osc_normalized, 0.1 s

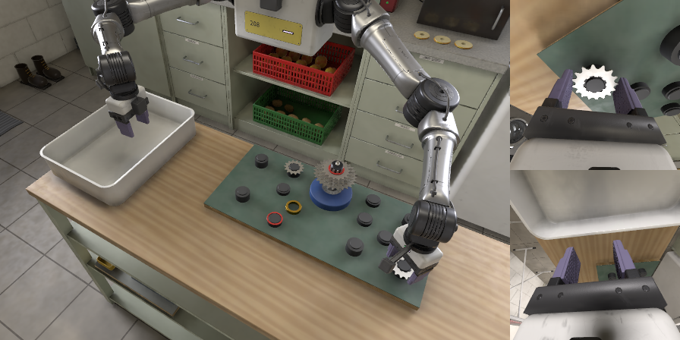R 602 -151 191, 0 0 -100, -100 -6 0, 55. L 557 616 50, 0 0 -100, -60 -80 0, 66. Base. Camera 1103 520 813, -60 -35 -72, -50 87 0

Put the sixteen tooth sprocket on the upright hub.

[0.000, 0.000, 0.000, 0.000, 0.000, 0.000, -0.17, 0.000, -0.001, 0.003, 0.000, 0.000, 0.000, -0.16, 0.000, 0.000, 0.000]
